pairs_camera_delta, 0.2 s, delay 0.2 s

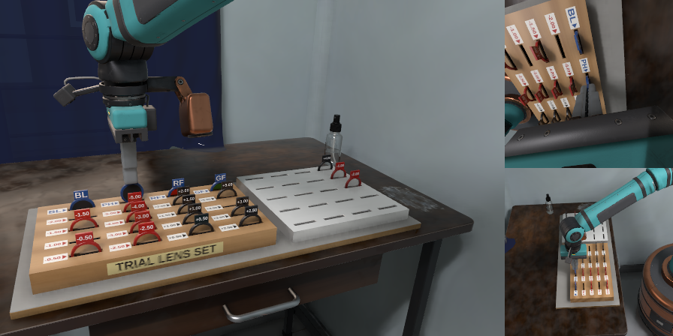R -203 12 649, -4 94 35, -41 -34 85, 2. Camera 338, 4 -94 -35

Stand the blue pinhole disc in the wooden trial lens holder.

position x=+0 y=+17 z=+7 rotation rx=+0.1 ry=+0.0 rz=+0.1 grip=-2
